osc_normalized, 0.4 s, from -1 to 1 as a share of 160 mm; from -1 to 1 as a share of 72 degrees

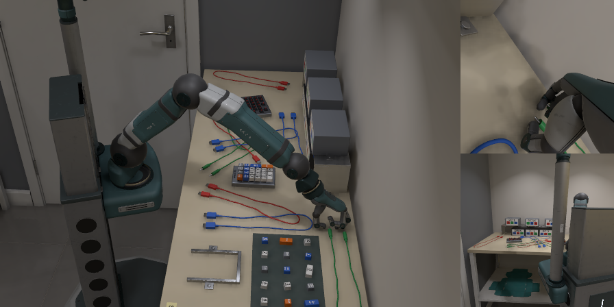R 595 -375 -2, -7 -23 -97, 96 -30 0, 12, tips 17 28 106, 17 66 108, 7 43 74. Base. Camera 18 -1475 1184, 19 78 -60, 97 -24 0

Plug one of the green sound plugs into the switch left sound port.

[-0.002, -0.016, -0.011, 0.001, -0.002, -0.002, 0.75, 0.000, 0.000, 0.000, 0.000, 0.000, 0.000, 0.000, 0.000, 0.000, 0.000, 0.000, 0.000]
